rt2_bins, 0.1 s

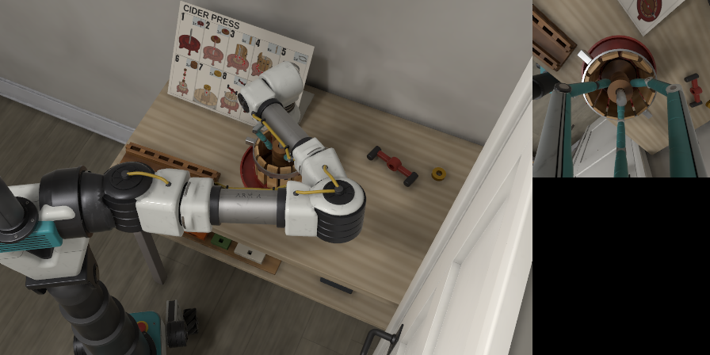R 315 -539 198, 6 -2 -100, -23 -97 1, 43, tips 0 -29 199, 24 13 199, -24 13 199. Base. Camera -576 -401 1595, 50 -5 -87, -12 -99 -1

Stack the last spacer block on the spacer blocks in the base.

0 128 128 128 128 128 128 188 128 126 128 128 128 128 127 128 128 128 128 128
